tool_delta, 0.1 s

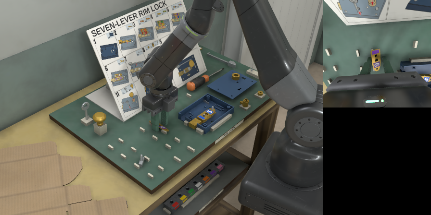R 12 841 1012, 0 100 0, 67 0 74, 31. Base. Camera 1694, 1 61 79, 100 -2 0

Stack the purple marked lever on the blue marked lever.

R501507501500500494499 B500500500
